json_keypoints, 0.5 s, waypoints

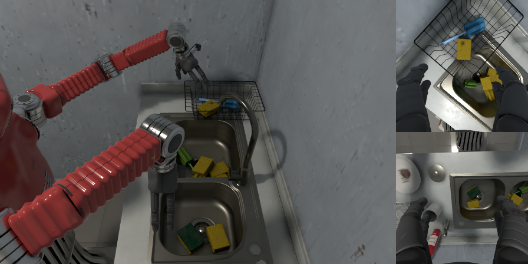R 513 -101 1131, 0 0 -100, 0 100 0, 126, tips 18 -74 147, 18 74 147, -18 74 147, -18 -74 147. L 607 539 1067, 30 16 -94, 65 -75 8, 126, tips 18 73 147, 18 -73 147, -18 -73 147, -18 73 147. Camera 549 -532 1796, 6 72 -69, 100 -4 5
{"right": {"points": [513.1, -100.9, 1251.0, 512.8, -174.0, 1131.1, 512.8, -27.9, 1131.0], "thumb": [18.4, -73.8, 146.7], "index": [18.4, 73.7, 146.7], "middle": [-18.4, 73.7, 146.7], "ring": [-18.4, -73.7, 146.7]}, "left": {"points": [571.1, 519.9, 1180.3, 654.7, 483.6, 1073.3, 559.5, 593.8, 1061.3], "thumb": [18.5, 72.7, 146.8], "index": [18.4, -72.8, 146.7], "middle": [-18.4, -73.1, 146.7], "ring": [-18.4, 73.1, 146.7]}}

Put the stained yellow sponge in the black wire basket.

{"right": {"points": [512.9, -100.9, 1250.8, 512.8, -174.0, 1130.9, 512.8, -27.9, 1130.7]}, "left": {"points": [564.6, 516.7, 1182.9, 647.6, 480.0, 1075.6, 552.3, 590.2, 1063.8], "thumb": [18.4, 74.2, 146.8], "index": [18.4, -73.4, 146.7], "middle": [-18.4, -73.6, 146.8], "ring": [-18.4, 73.7, 146.7]}}
